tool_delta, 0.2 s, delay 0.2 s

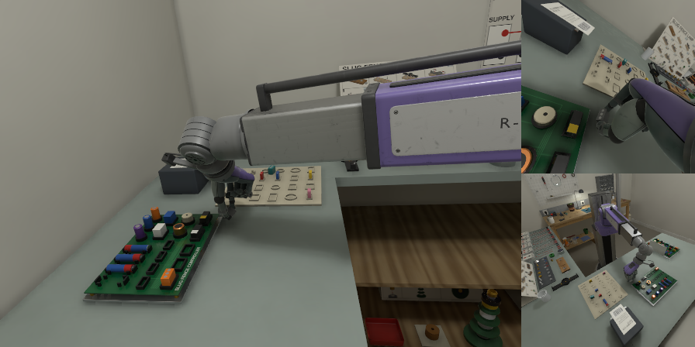R -106 340 639, -9 99 4, 38 0 93, 4, tips 15 29 122, 16 64 122, 7 32 71, -8 28 65, -17 31 57. Base. Camera 376, -4 38 93, 99 10 0

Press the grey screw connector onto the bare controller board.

R489493499495548517496t501517494i503481495m500500500r500500499l501499502 B500500500
